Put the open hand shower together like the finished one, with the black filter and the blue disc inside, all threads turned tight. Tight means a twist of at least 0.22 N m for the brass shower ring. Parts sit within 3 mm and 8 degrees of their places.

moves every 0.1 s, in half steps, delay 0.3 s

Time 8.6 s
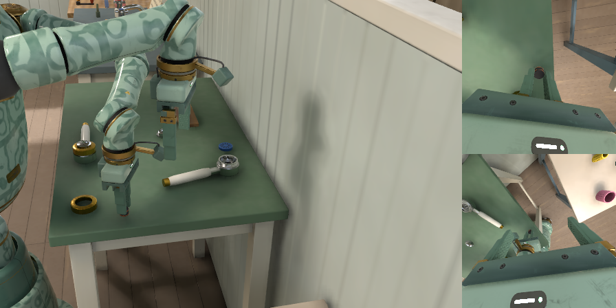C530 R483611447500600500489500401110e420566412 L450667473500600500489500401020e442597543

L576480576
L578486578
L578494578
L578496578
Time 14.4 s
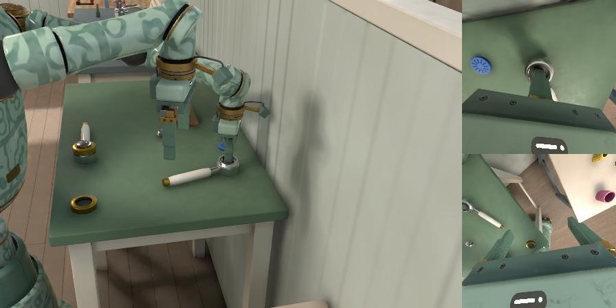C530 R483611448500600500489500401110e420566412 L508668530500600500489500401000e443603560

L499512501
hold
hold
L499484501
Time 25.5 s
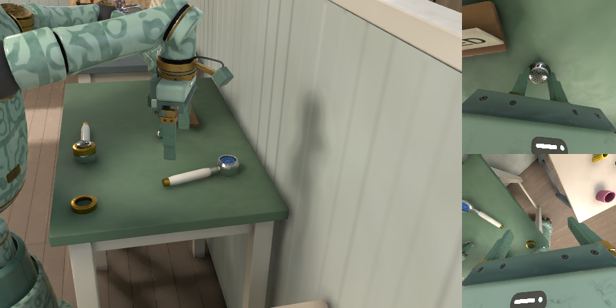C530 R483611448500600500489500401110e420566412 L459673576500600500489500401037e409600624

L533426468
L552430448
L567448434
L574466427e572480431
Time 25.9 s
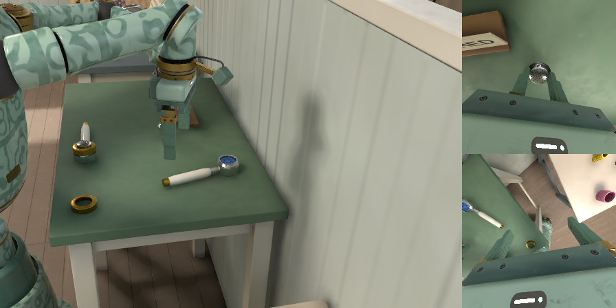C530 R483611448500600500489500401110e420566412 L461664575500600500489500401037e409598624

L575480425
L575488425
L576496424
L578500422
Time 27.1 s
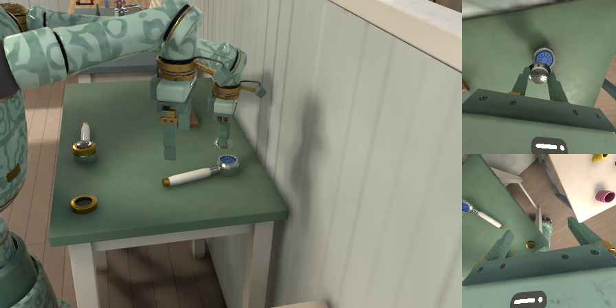C530 R483611447500600500489500401110e420566412 L505656531499600500489500401037e443596569

hold
hold
hold
hold
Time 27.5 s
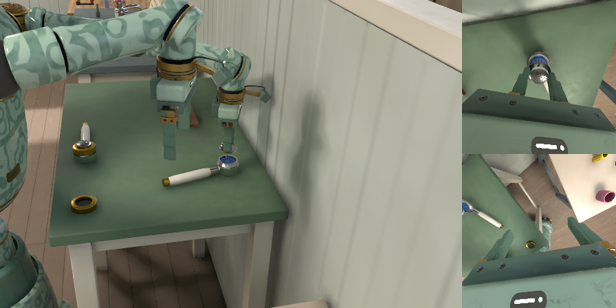C530 R483611448500600500489500401110e420566412 L507657529500600500489500401037e443597562

hold
L499514501
L500530500
L500532500
L500522500
L499514501
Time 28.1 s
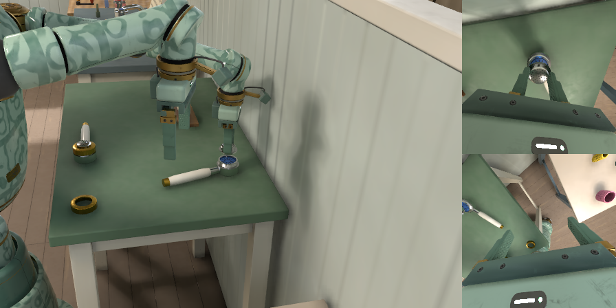C530 R483611448500600500489500401110e420566412 L507660530500600500489500401037e443599562

L497512500
L497512500
L499510499
L500506500
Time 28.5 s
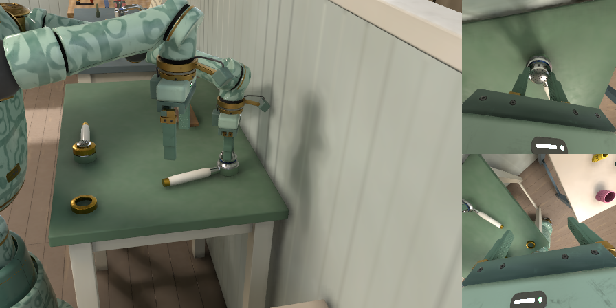C530 R483611448500600500489500401110e420566412 L507664530500600500489500401037e443601561

hold
hold
hold
hold
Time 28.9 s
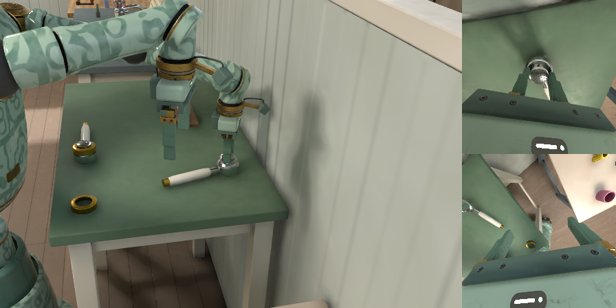C530 R483611448500600500489500401110e420566412 L507666530500600500489500401037e443602561

L500500500500500500539
hold
L499498499
hold
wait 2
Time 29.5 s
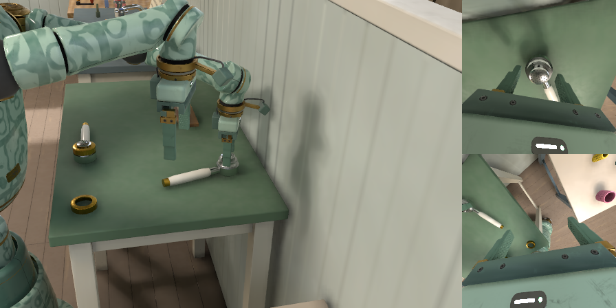C530 R483611448500600500489500401110e420566412 L508666530500600500489500401076e443602561

hold
hold
L499470501
L492444497
L462442479
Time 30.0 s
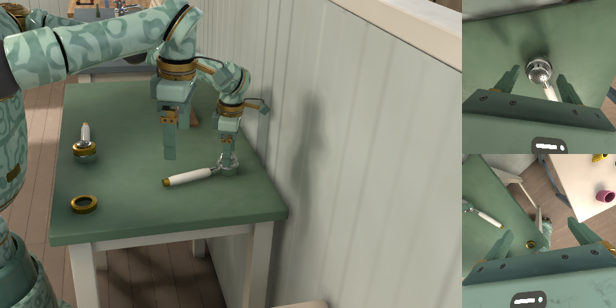C530 R483611448500600500489500401110e420566412 L507666530500600500489500401076e443602561

L426464460e497470559
L404482449e494474557
L398490446
L398494443
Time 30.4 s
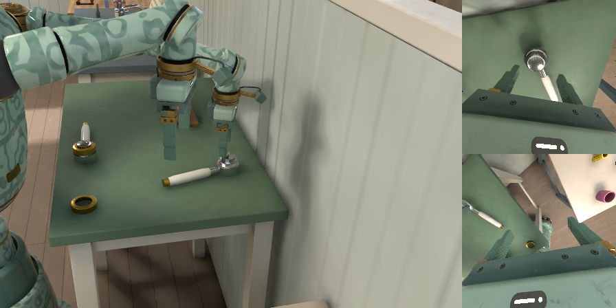C530 R483611448500600500489500401110e420566412 L503657527500600500489500401076e443598566

L398496443
L397498445
L398498443
L398500443
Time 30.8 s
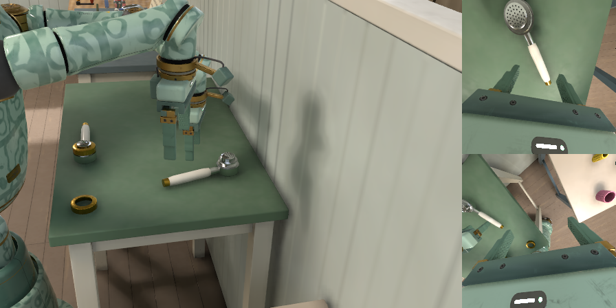C530 R483611448500600500489500401110e420566412 L482654515501600500489500401076e442593574

L397500442
L397502442
L398502443
L398506443
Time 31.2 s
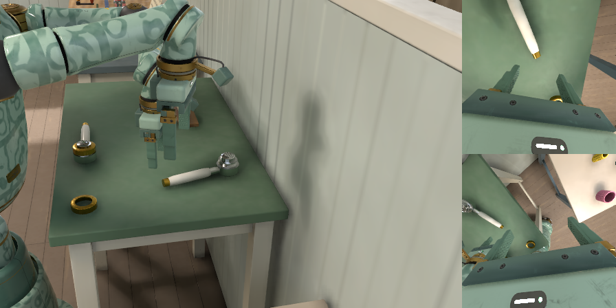C530 R483611448500600500489500401110e420566412 L462654504500600500489500401076e442590573

L400508442
L404510446
L411514450
L434520465
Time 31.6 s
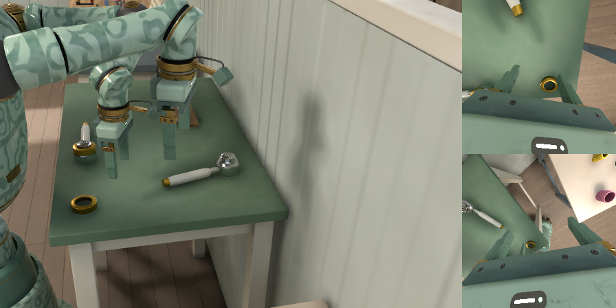C530 R483611448500600500489500401110e420566412 L441655492500600500490500401076e443586564

L459522479e499520470
L482516490
L494506497
hold
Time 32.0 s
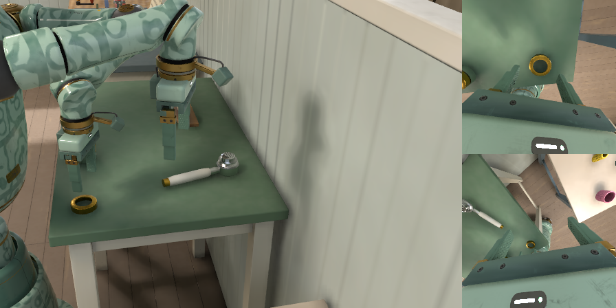C530 R483611447500600500489500401110e420566412 L425659483500600501490501401076e443586551

hold
hold
L500518500
L501536501
L500542503
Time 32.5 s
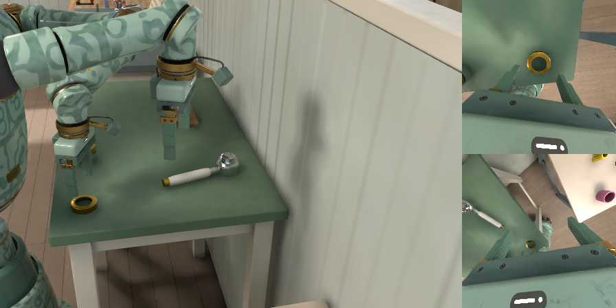C530 R483611448500600500489500401110e420566412 L424660482500600500489500401076e443588550

L500536503
L500532500499500499500
L499528499
L500526500
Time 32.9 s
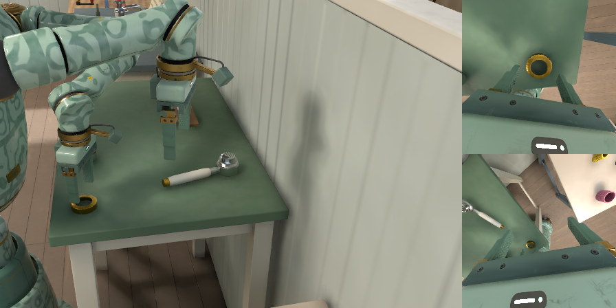C530 R483611448500600500489500401110e420566412 L424667483499600500489500401076e443593549

L499524501
L499514501
L497504500
hold
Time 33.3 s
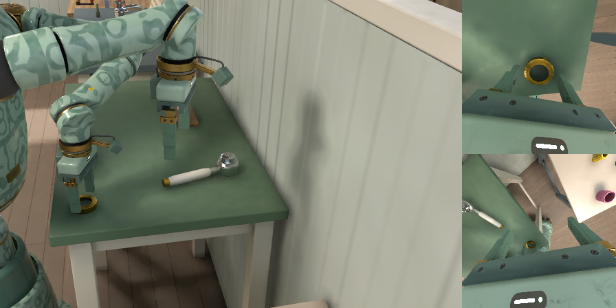C530 R483611448500600500489500401110e420566412 L424672483500600500489500401076e443597549

hold
hold
L500500500500500500477
hold
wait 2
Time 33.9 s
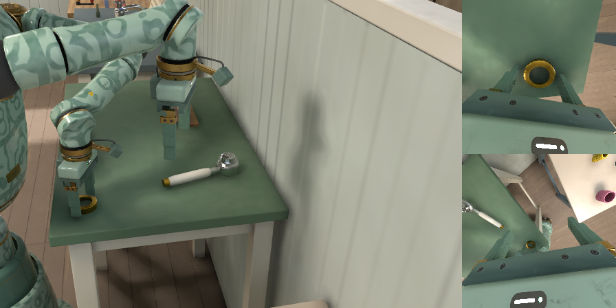C530 R483611448500600500489500401110e420566412 L424674483500600500489500401076e443598549

L501484501500496500500
L506456503500486500500
L521432513500474500490
L544422527500460500500
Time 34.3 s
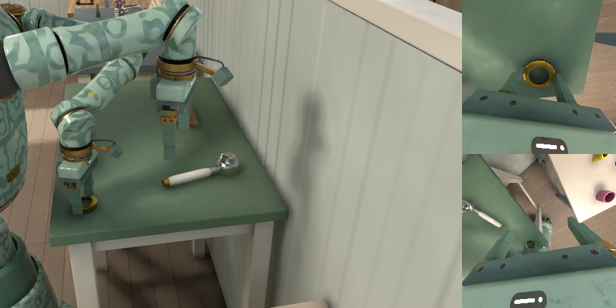C530 R483611448500600500489500401110e420566412 L424674483500600500489500401059e443598549

L568430540500450500500e500448554
L585444548500448500500
L593462554501448501500
L598474555500448500500
